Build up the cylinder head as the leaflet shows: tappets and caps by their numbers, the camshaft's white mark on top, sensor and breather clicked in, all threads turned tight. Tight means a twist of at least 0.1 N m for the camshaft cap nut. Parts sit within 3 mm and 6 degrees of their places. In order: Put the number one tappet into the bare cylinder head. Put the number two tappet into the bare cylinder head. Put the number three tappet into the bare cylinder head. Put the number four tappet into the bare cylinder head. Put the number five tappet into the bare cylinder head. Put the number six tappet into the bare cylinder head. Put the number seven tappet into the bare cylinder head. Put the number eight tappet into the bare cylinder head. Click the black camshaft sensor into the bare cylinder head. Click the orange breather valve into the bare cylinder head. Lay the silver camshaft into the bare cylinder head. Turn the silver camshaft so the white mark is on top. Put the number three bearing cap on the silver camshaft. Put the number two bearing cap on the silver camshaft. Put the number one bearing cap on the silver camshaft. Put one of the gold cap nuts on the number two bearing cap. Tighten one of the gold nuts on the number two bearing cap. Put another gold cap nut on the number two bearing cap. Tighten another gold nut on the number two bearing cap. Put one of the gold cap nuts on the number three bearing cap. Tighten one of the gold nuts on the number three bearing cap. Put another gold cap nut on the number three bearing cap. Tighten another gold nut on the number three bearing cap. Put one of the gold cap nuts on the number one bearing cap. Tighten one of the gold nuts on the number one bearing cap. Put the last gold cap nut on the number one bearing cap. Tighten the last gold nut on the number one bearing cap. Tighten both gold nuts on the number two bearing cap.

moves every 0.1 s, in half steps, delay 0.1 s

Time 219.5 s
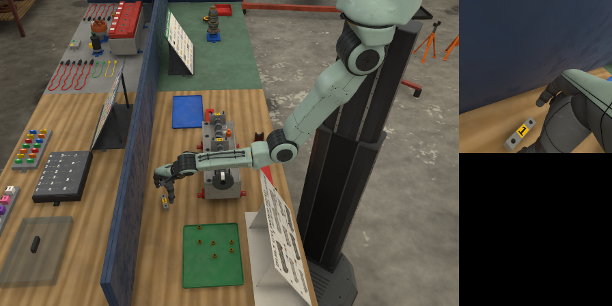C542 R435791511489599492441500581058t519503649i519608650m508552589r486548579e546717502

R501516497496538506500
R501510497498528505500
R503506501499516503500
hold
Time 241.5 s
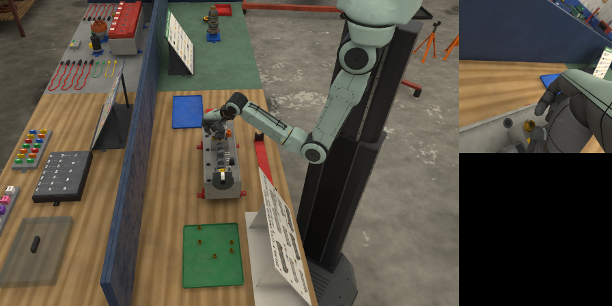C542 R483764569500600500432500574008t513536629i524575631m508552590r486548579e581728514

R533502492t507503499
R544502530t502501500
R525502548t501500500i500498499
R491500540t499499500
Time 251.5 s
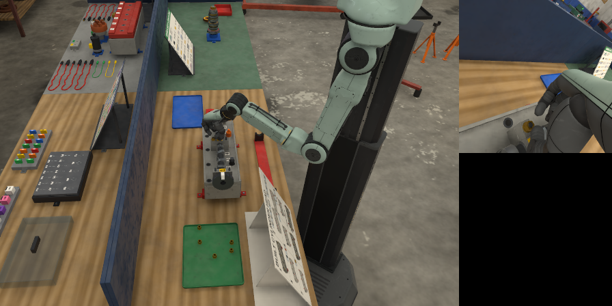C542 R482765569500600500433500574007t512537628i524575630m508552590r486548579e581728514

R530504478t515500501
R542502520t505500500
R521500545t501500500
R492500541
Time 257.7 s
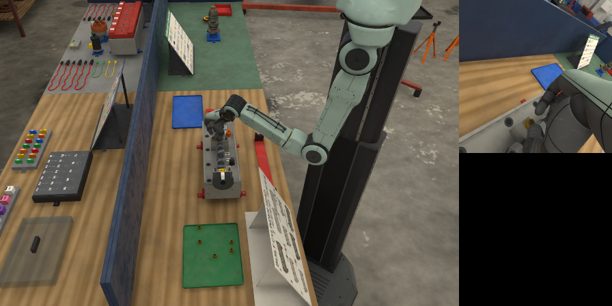C542 R484760567499600500446500584008t522537629i524576630m508552589r486548580e581729512

R426478440499516498500
R412508431499514498500
R408526428500514500500
R413532428500514500500
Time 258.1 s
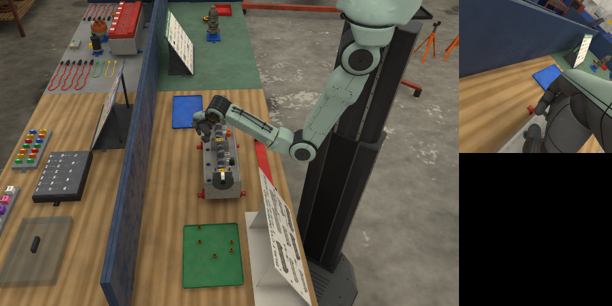C542 R470755555500600500456500590008t522537629i524576630m508552589r486548580e567726513

R417536427500512500500
R418540426500512500500
R428542423499512503500
R439544418499514503500
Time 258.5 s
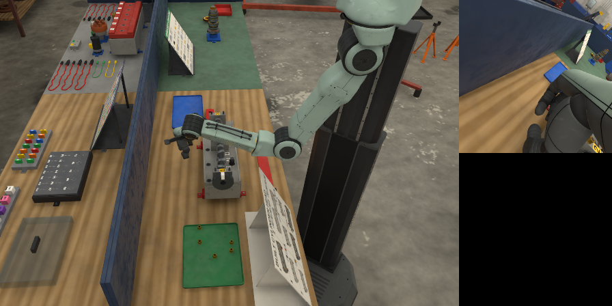C542 R451764539501600501465500594008t522537629i524576630m508552589r486548580e550719508

R455548410498514501500
R471550402498516501500
R496552399501516502500
R517550397501516502500
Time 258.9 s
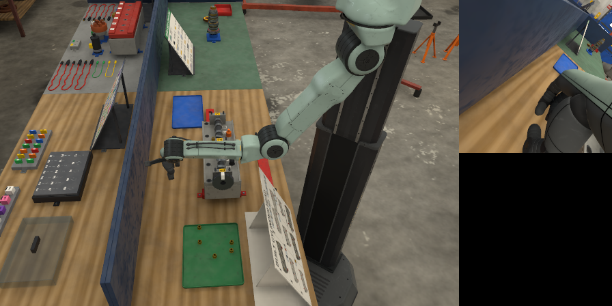C542 R440774519500600500476500597008t522537629i524576630m508552589r486548580e537711500

R538548402498514501500
R554544407498514501500
R565542413497514499500
R571540417497512499500
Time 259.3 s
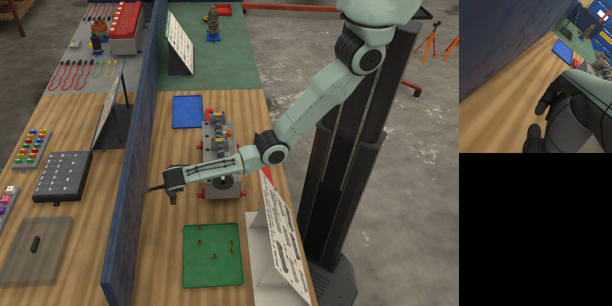C542 R448785497499600501488499599008t522537629i524576630m508552589r486548580e537710490

R574540418499512498500
R576540418499512498500
R576540420499512498500
R572538424497512499500
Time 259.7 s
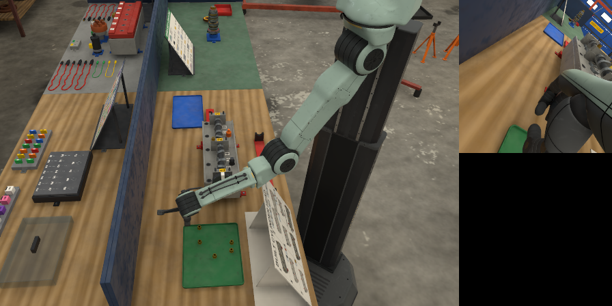C542 R464794479500600501497499600008t522537629i524576630m508552589r486548580e544713483

R558528439497510499500
R539520457499506498500
R519512478499504498500
hold
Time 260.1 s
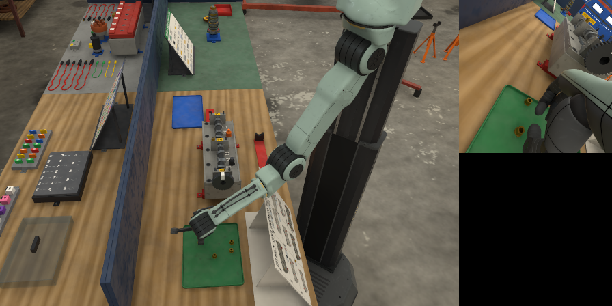C542 R477800465499600501505499600008t522537629i524576630m508552589r486548580e548713477

hold
hold
R491516499
R481534496500498500500
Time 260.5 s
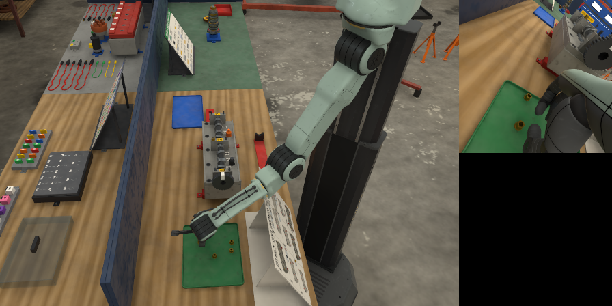C542 R477801464500600500506500600008t522537629i524576630m508552589r486548580e548713476

R484540497
R493536498
R500522500
hold
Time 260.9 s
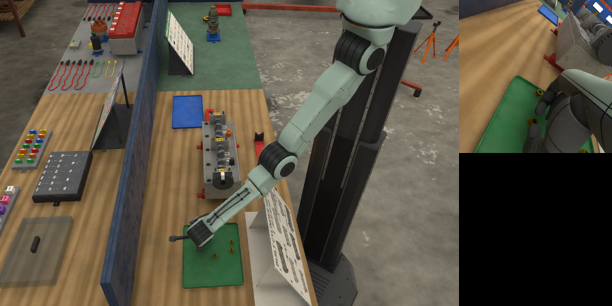C542 R475809464500600501505499600008t522537629i524576630m508552589r486548580e539705471

hold
R500500500
hold
hold
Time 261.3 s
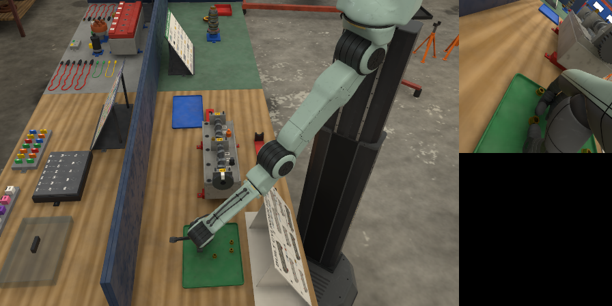C542 R475810464500600500505500600008t522537629i524576630m508552589r486548580e537704470

Ri500499500
R500498500500498500500t500503500i500496500
Rt500504500i500495500
R500500500500502500500i500495500
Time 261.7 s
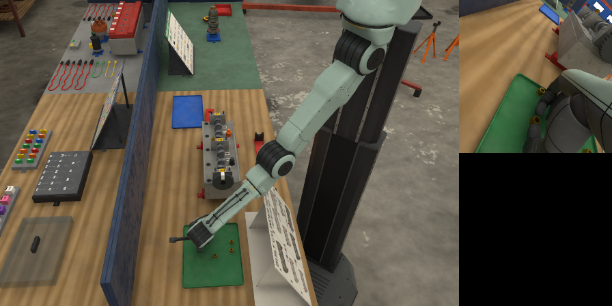C542 R475810464500600500504500600007t522537629i524575630m508552589r486548580e538704471

R500502500500502500500i500495500
R500500500500498500500t500502500i500495500
Rt500499499i500499499
R503498501500502500500t501502498i501497498m500500498r500500498
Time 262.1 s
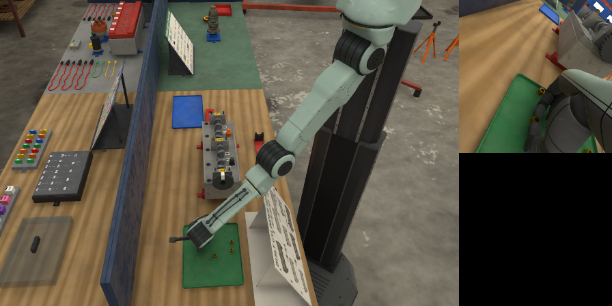C542 R474810464500600500504500600002t522540629i524570631m508552589r486548580e538704471

R500486500t501506496i501495496m500500496r500500496
R497470499t501507497i501494497
R500458500500498500500t501508497i501493497m500500496r500500496
R503450501500494500500m500500496r500500497
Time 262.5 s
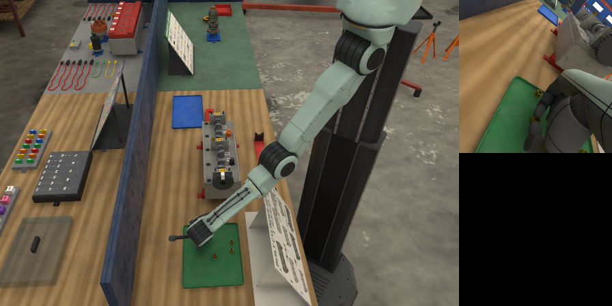C542 R474807464500600500505500600000t522541627i525569630m508552586r486548576e541707473

R501442504500492500500m500500496r500500497
R500432504500490500500m500500496r500501497
R500426506500490500500m500500496r500501497
R499422513500488500500
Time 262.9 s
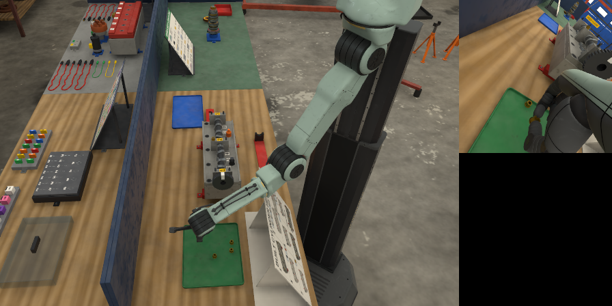C542 R475794464500600500499500600000t523542627i524569630m508552581r486549573e550714478

R498414522500486500500t500507498m500500497r500501497
R498408535502484499500
R496408551502482499500m500501498r500501498
R494416569500480500500i501492496r500501498
